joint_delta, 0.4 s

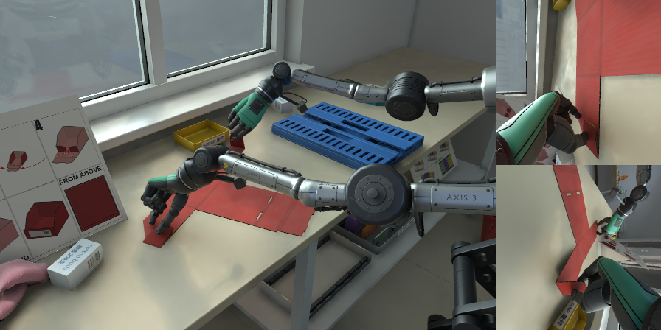R joints 75 14 -22 35 61 -66 -111, 766 -198 859, 62 -7 -78, -2 99 -10, 0, tips 16 40 123, 17 52 124, 7 45 63, -10 43 56, -22 42 51. L joints 78 1 -37 25 16 -47 -30, 791 180 819, 28 53 -80, -80 59 11, 16, tips 15 -26 124, 14 -70 125, 7 -43 75, -10 -40 66, -21 -39 60. Torso joints 202. Base. Camera 333 792 1410, 32 -80 -51, -93 -37 0

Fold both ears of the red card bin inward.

R503499500494500501497500t503512496i502488495m500500500r500499500l500500500 L540462474412489518426507t500505500i501494501m500500500l500500500 B500500500
